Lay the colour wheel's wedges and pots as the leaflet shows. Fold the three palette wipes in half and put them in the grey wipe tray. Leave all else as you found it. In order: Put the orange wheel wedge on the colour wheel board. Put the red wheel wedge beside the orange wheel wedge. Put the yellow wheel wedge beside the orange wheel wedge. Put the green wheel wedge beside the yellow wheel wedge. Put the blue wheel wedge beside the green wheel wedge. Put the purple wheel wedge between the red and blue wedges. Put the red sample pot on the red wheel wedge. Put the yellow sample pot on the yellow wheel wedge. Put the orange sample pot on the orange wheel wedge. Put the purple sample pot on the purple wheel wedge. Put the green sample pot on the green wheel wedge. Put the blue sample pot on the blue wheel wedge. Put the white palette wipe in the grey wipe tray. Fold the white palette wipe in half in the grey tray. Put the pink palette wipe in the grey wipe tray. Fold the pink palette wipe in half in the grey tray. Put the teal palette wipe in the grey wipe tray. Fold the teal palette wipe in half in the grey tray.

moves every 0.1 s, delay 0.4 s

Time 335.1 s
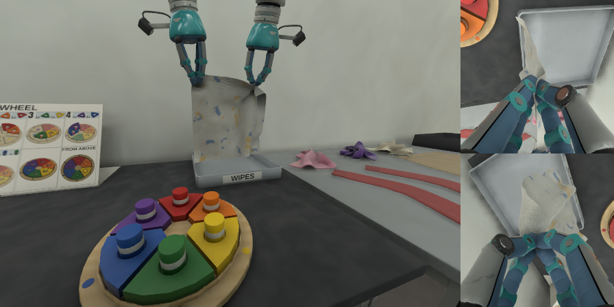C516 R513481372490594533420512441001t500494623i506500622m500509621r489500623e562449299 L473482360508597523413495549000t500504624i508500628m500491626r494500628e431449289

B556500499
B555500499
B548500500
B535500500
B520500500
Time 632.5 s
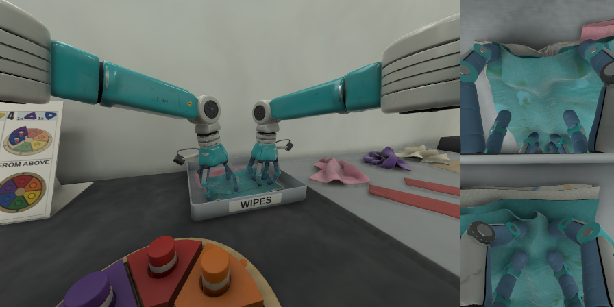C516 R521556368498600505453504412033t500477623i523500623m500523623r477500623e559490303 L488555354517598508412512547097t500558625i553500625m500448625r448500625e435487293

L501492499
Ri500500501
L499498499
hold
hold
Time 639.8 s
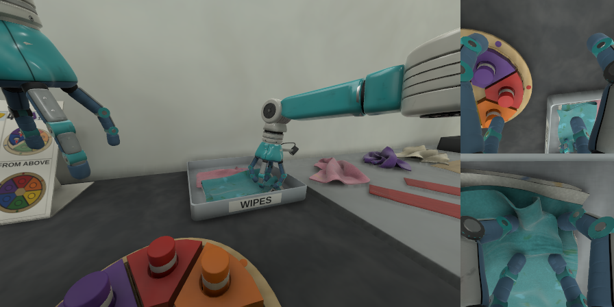C516 R522555363487599497454491412045t500467622i535500623m500526622r473500622e567491303 L443515297495599516412488546117t500566623i565500624m500435624r435500623e377451268

R501489498
R500491499
R500493500
hold
hold
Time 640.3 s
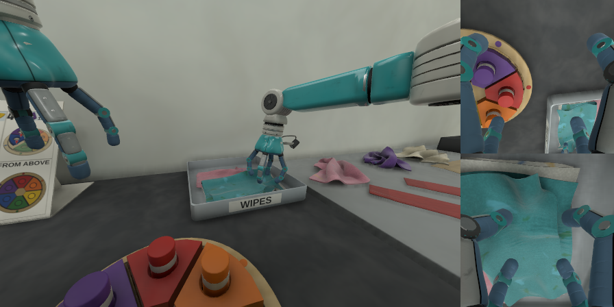C516 R521549361487599497454491412067t500460623i540500623m500540623r460500623e570487304 L443515297495599516412488546117t500566623i565500624m500435624r435500623e377451268

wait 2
R501496499t500496500i504500500m500504500r496500500
R502492500501500499500t500487500i513500500m500512500r487500500
R504488500t500481500i519500500m500519500r481500500
R505485500502500498500t500485500
R508481501503500497500
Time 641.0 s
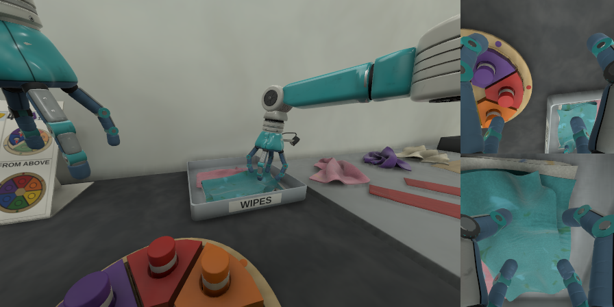C516 R521547362487599497454491412067t500460623i540500623m500540623r460500623e570486304 L443515297495599516412488546117t500566623i565500624m500435624r435500623e377451268

R511479501503500496500
R516479500503501497500
R519481500504500498500
R521483500505500499500
R522486499504500499500
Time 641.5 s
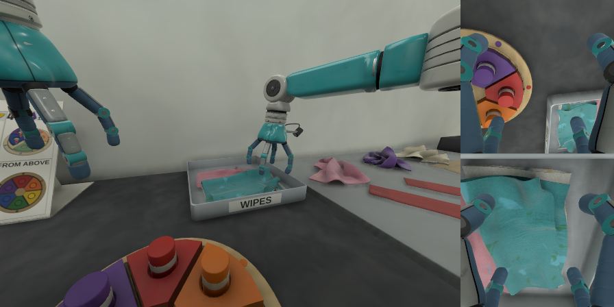C516 R524540362491600501454496411104t500441623i559500623m500559623r441500623e573483304 L443515297495599516412488546117t500566623i565500624m500435624r435500623e377451268

R522487499504500499500
R521488499504500499500e520491495
R519489499503500499500e517491495
R515490499502500499500 Le502497500
R511493499502500499500
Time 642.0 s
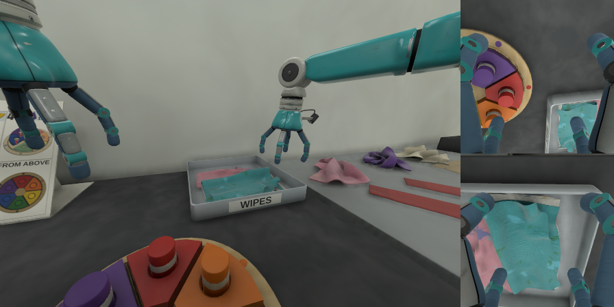C516 R535532363494600508453504412105t500441623i559500623m500560623r441500623e583478303 L443515297495599516412488546117t500566623i565500624m500435624r435500623e377451268

R507494499
R504498499
hold
hold
hold
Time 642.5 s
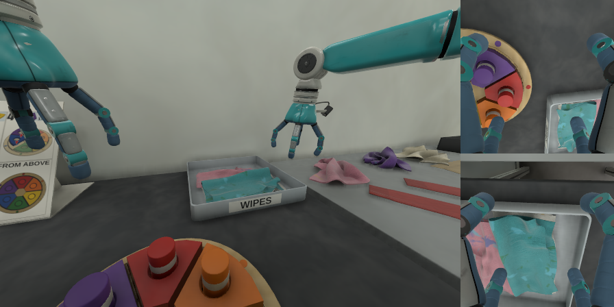C516 R543528363496599513453510412105t500441623i559500623m500560623r441500623e592473300 L443515297495599516412488546117t500566623i565500624m500435624r435500623e377451268

R498499500t500505500i496500500m500496500r505500500
R495501501499500500500t500513500i488500500m500488500r512500500
R492503501498500501500i488500500r512500500
R490504502498500501500i488500500m500488500r512500500
R488506503498500502500i488500500m500488500r512500500
R487506503498500502500t500502500i488500500m500488500r512500500
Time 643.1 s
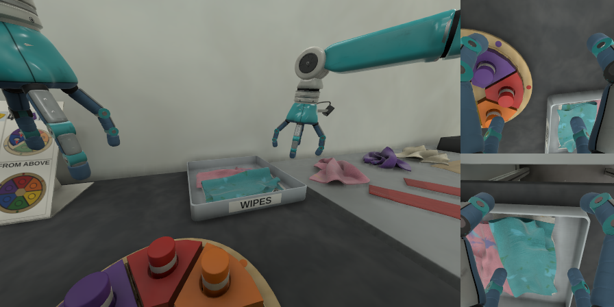C516 R543527363496599513453509412104t500441623i559500623m500559623r441500623e592473300 L443515297495599516412488546117t500566623i565500624m500435624r435500623e377451268

R487506502497500501500t500504500i488500500m500488500r512500500
R487505502497500501500t500507500i489500500m500488500r511500500
R487505503497500502500t500511500i495500500m500495500r505500500
R487506504498500502500t500512500i495500500m500495500r505500500
R487507503498500501500t500502499i496500499m500496499r504500499
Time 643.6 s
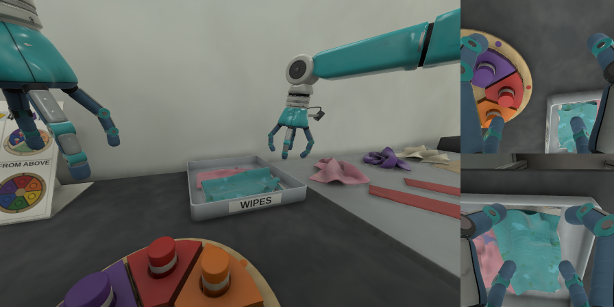C516 R538531365493599509453505412074t500454623i541500623m500542623r459500623e586476302 L443515297495599516412488546117t500566623i565500624m500435624r435500623e377451268

R488507502497500501500t500505498i489500497m500489497r511500497
R489507502497500502500t500502500i498500500m500498500r501500500
R490509502498500502500t500508499i494500499m500494499r505500499
R493512501498500501500t500501501i504500502m500504502r496500502
R495513500498500501500t500501500i504500501m500504501
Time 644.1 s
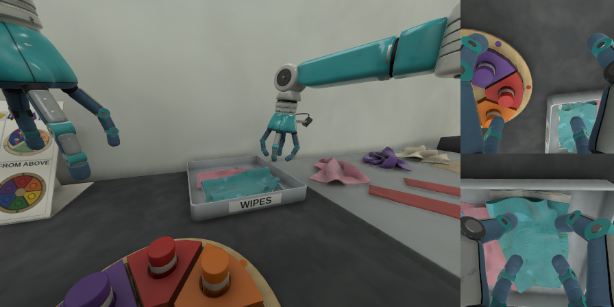C516 R531535367491600504453499412052t500466623i531500623m500531623r469500623e576479304 L443515297495599516412488546117t500566623i565500624m500435624r435500623e377451268

R497513499498500502500r496500501
R498513499m500502500
R499513499
R500513499500500500500
R500511499
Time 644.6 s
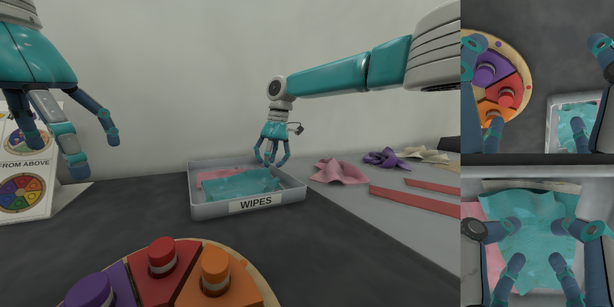C516 R526541368488599498453493412045t500470623i528500623m500528623r472500623e567483304 L443515297495599516412488546117t500566623i565500624m500435624r435500623e377451268

R500508499
R500505499
R500503499
hold
hold
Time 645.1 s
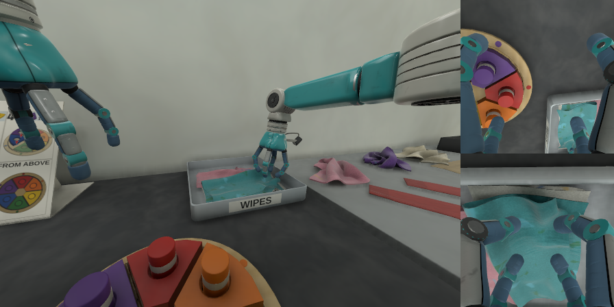C516 R525549368487599497453491412046t500470623i530500623m500530623r470500623e564488304 L443515297495599516412488546117t500566623i565500624m500435624r435500623e377451268

hold
R501498499499497502500t500491500i509500500m500509500r491500500
R501498498499493503500t500488500i512500500m500512500r488500500
R500498498500493502500m500511500
R499497498500494501500
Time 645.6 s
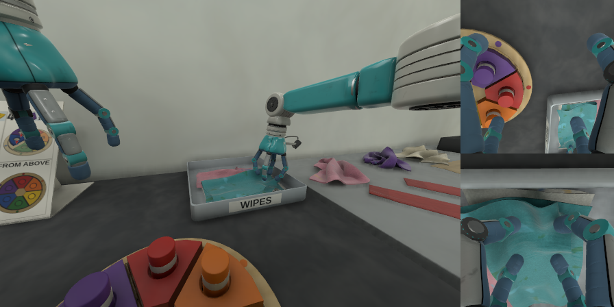C516 R525551367487599497454491412046t500470623i530500623m500530623r470500623e563489304 L443515297495599516412488546117t500566623i565500624m500435624r435500623e377451268

R499497497500495501500
R499498497500495500500
R500498498500496500500
R499498498500497500500
R499498498500498500500
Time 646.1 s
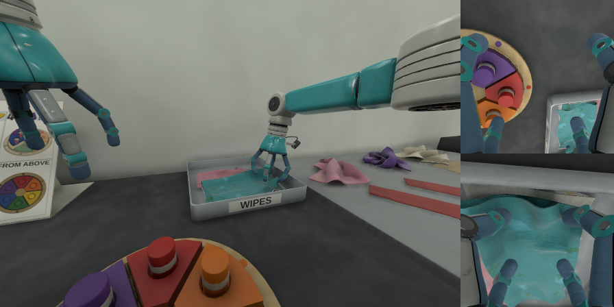C516 R525551367484599495462489408069t500458623i541500623m500540623r459500623e563489304 L443515297495599516412488546117t500566623i565500624m500435624r435500623e377451268

hold
R500501499
R500503499501500500500
R500505499
R501505499501500501500
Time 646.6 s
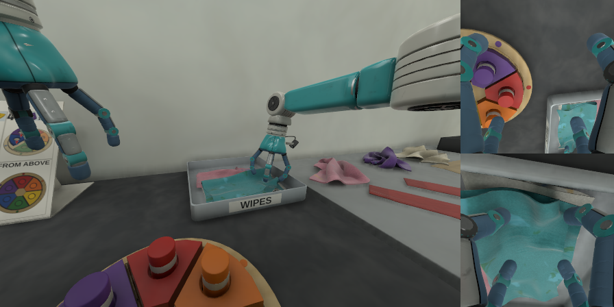C516 R525550366484599494469489406070t500458623i542500623m500541623r458500623e563489304 L443515297495599516412488546117t500566623i565500624m500435624r435500623e377451268

R500504499
R500503499t500504500i496500500m500496500r504500500
R500501500t500512500i488500500m500488500r512500500
R501500502501501500500i488500500m500488500r512500500
R501498503t500511500i488500500m500488500r512500500
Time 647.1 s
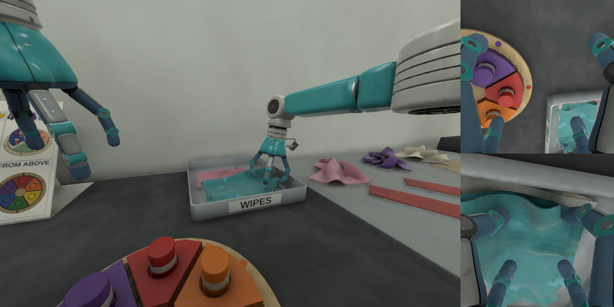C516 R525553366484599495469490406070t500458623i542500623m500541623r458500623e564491303 L443515297495599516412488546117t500566623i565500624m500435624r435500623e377451268

R501499502500501500500t500501500i497500499m500497499r503500499
R500498502500502500500t500505499i492500498m500492498r508500498
R500499502501502500500t500504500i495500500m500496500r504500500
R501499503501502500500i496500501
R501499502t500501501i501500501m500501501r499500501
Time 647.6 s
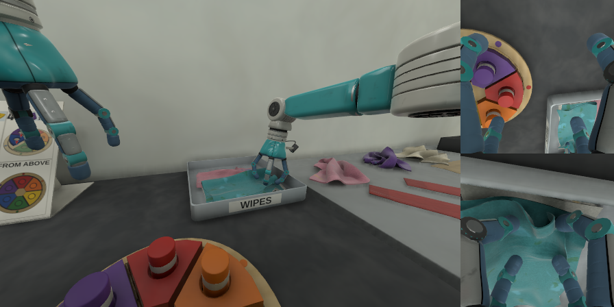C516 R525554367483599496468491406048t500470623i531500623m500531623r469500623e563491303 L443515297495599516412488546117t500566623i565500624m500435624r435500623e377451268

R500498502501502500500t500503500i495500499m500495499r505500499
R501498503501502500500t500501500i499500500m500499500r501500500
R502499503501503501500t500503499i494500499m500495499r505500499
R500499502501503501500t500500501i501500500m500501500r499500500
R501500502499502500500
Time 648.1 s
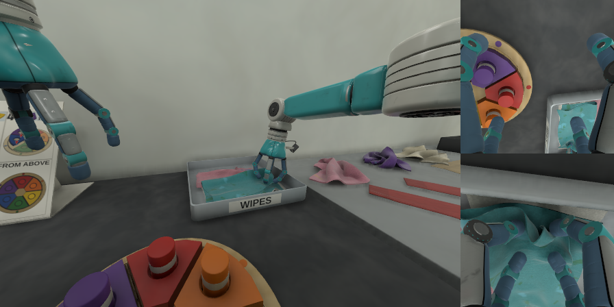C516 R525554369483599497465491407037t500474623i525500623m500525623r474500623e560491303 L443515297495599516412488546117t500566623i565500624m500435624r435500623e377451268

R500500499498500499500t500495501i507500501m500506501r494500501e468498496
Rt500487500i514500501m500514501r486500501e492499498
R500499496t500479499i521500500m500521500r479500500
R501499495t500475499i526500500m500526500r474500500
R499498495t500475499i524500500m500523500r477500500
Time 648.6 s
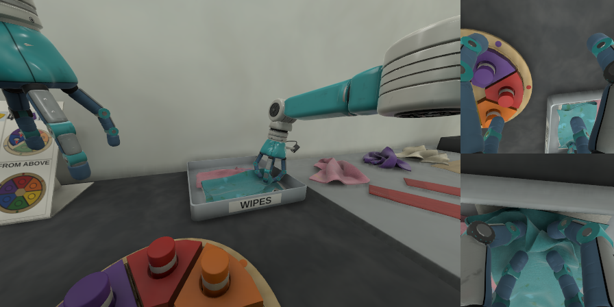C516 R526555371482598498461491408034t500476623i523500623m500523623r477500622e555491303 L443515297495599516412488546117t500566623i565500624m500435624r435500623e377451268

R498499496t500479499i521500499
R499499496t500489499i517500498
R500499496t500499500i513500498
R500499497499500500500t500504500
R499499497t500504501
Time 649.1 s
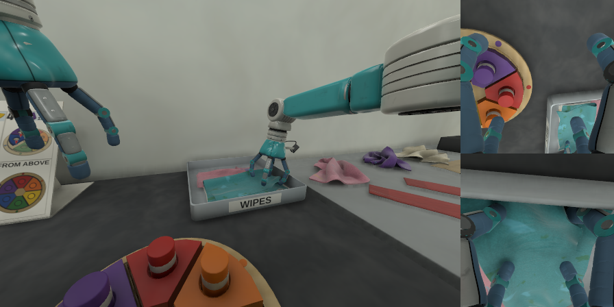C516 R525554369483599497462491408086t500449623i547500624m500549624r451500624e560491303 L443515297495599516412488546117t500566623i565500624m500435624r435500623e377451268

R499499496
R499498496i502500500
R499498496t500502500i499500500m500499500r501500500
R498498496t500506500i491500502m500493500r507500500
R499498496t500509500i484500502m500487500r513500500
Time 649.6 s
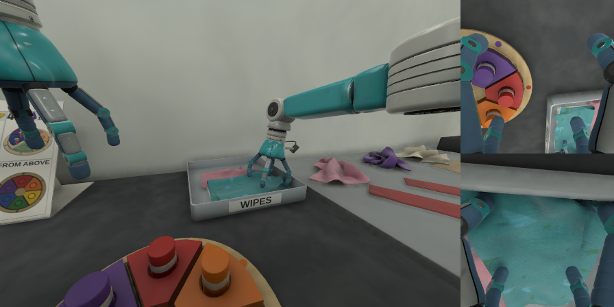C516 R525554367484599496461490408101t500442623i562500622m500556624r443500623e561491303 L443515297495599516412488546117t500566623i565500624m500435624r435500623e377451268

R499498496t500510500i482500502m500486500r515500500
R498499496i488500501m500491500r509500500
R498499496i494500500m500497500r503500500
R499497496t500502500i498500499
R499493496t500502500
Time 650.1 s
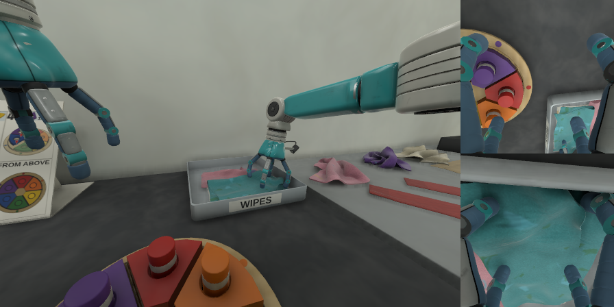C516 R524554366483599496462490408090t500447623i557500623m500551624r449500624e565490304 L443515297495599516412488546117t500566623i565500624m500435624r435500623e377451268

R499488496t500504500i498500499m500498499r502500499
R498485497500501500500
R499484497t500497500i503500500m500505500r495500500
R499485498t500487500i512500500m500515500r485500500
R499485499t500487500
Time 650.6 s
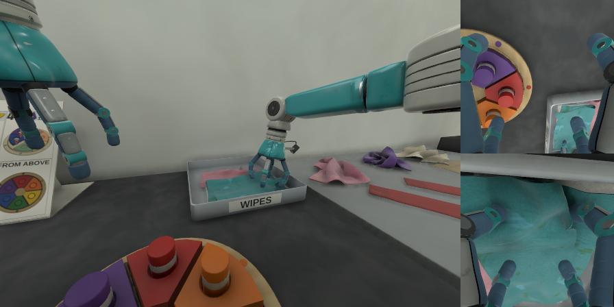C516 R523553364483599496462490408075t500454623i546500624m500543624r457500624e568490304 L443515297495599516412488546117t500566623i565500624m500435624r435500623e377451268

R500486499
R501489499t500496500
R500493499m500502500r498500500
hold
hold
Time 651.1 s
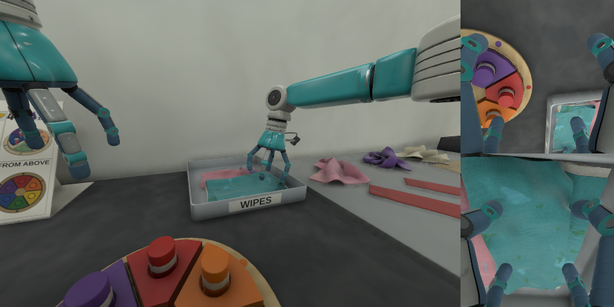C516 R522546363483599496461490409092t500447623i553500624m500552623r448500623e570486304 L443515297495599516412488546117t500566623i565500624m500435624r435500623e377451268

hold
R502496499501500499500t500497500i503500500m500503500r497500500
R504493500501501499500
R506489500502501498500i503500500
R509486500502502497500
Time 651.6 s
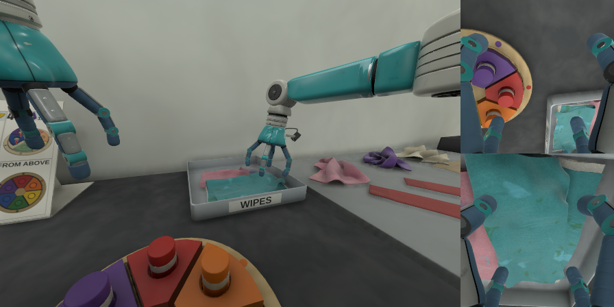C516 R523543363483599496461490409100t500443623i556500623m500557623r443500623e571485304 L443515297495599516412488546117t500566623i565500624m500435624r435500623e377451268

R513483500503503496500
R516481499504503496500
R520481499505502496500
R522482498505502496500
R523485498505502497500
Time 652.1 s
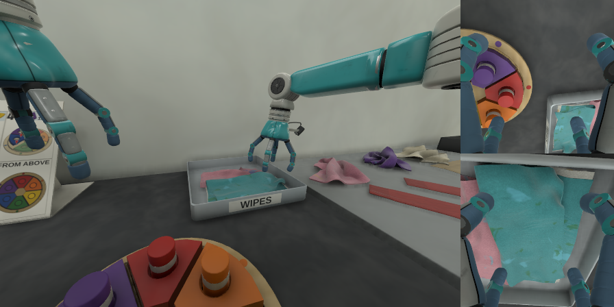C516 R526539364487599499458494409105t500440624i559500623m500559623r441500623e574482304 L443515297495599516412488546117t500566623i565500624m500435624r435500623e377451268

R522487498504501498500
R519490498504501498500
R516491498503501498500
R512493498502501499500
R508495499
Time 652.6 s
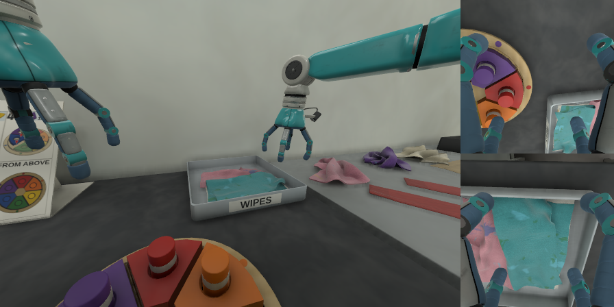C516 R537530364494599509454505411105t500440624i559500623m500559623r441500623e585476302 L443515297495599516412488546117t500566623i565500624m500435624r435500623e377451268

R504497499501500500500
hold
hold
hold
R497500499t500509500i492500500m500492500r508500500
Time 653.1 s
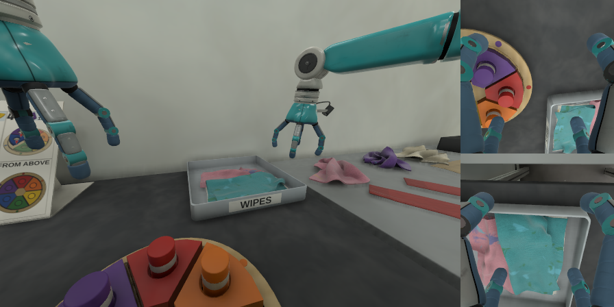C516 R544527363496599513453509412105t500440624i559500623m500559623r441500623e592474300 L443515297495599516412488546117t500566623i565500624m500435624r435500623e377451268

R494502499t500512500i489500500m500488500r512500500
R491504499501500501500t500503500i499500500m500498500r502500500
R490505498t500503500i494500501m500494501r506500501
R488506498501500502500i496500500m500496500r504500500
R486507498501500502500t500500499i496500500m500496500r504500500
R485508498501501502500t500502499i497500499m500497499r503500499
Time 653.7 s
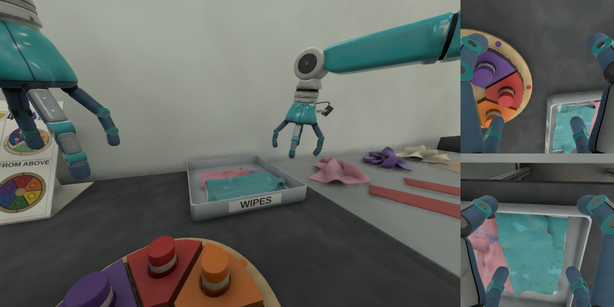C516 R542528363495599513453510412089t500449624i552500623m500552623r448500623e592475300 L443515297495599516412488546117t500566623i565500624m500435624r435500623e377451268

R486508498501501502500t500503500
R486507498501500502500i495500500m500495500r505500500
R487507498501500502500i499500500m500501500r499500500
R488509498501500502500t500501500m500501500r499500500
R488510498502500502500
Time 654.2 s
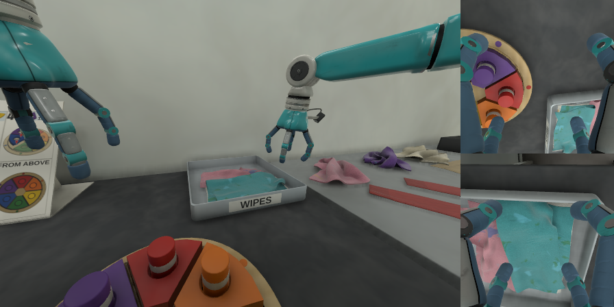C516 R536532363493599515453510413086t500449623i549500624m500548623r452500623e589477301 L443515297495599516412488546117t500566623i565500624m500435624r435500623e377451268

R490511498502500502500i501500500
R492512498501500503500i501500500
R494513498501500503500
R495514499
R496515498
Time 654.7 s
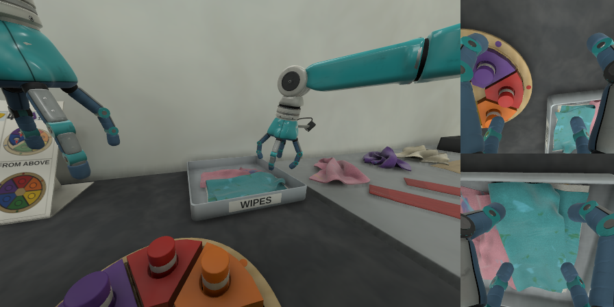C516 R528538362489598517452510413081t500453623i547500623m500547623r453500623e586482302 L443515297495599516412488546117t500566623i565500624m500435624r435500623e377451268

R498514499
R500512499
R500510499
R500508499
R500506499
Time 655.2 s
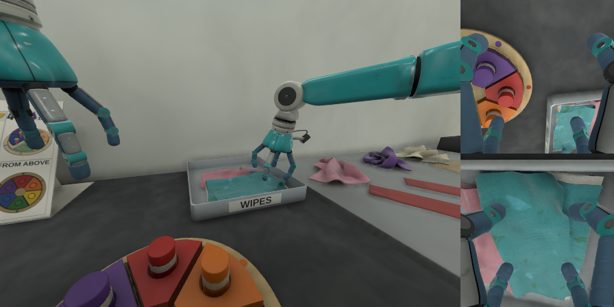C516 R525546362486597518452509413082t500453623i547500623m500548623r452500623e585486302 L443515297495599516412488546117t500566623i565500624m500435624r435500623e377451268

R500504499
R500503499
hold
hold
hold
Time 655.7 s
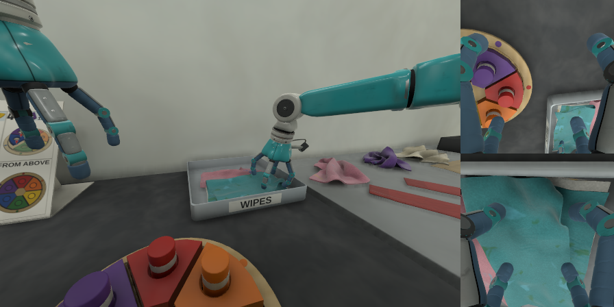C516 R525552362486597518452509413082t500453623i547500623m500548623r452500623e585489302 L443515297495599516412488546117t500566623i565500624m500435624r435500623e377451268

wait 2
R500499500501500501500
Rt500504500i496500500m500496500r504500500
R501500500t500505500i495500500m500495500r505500500
R502499501m500495500r505500500
R502499502t500505500i495500500m500495500r505500500
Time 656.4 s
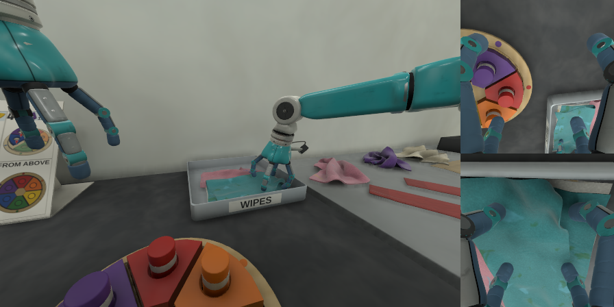C516 R525553362486597518452509413082t500453623i547500623m500548623r452500623e585490302 L443515297495599516412488546117t500566623i565500624m500435624r435500623e377451268

R501499502t500505500i495500500m500495500r505500500
R501499501t500505500i495500500m500495500r505500500
R502499502t500505500i495500500m500495500r505500500
R502499502t500505500i495500500m500495500r505500500
R502500502t500505500i495500500m500495500r505500500
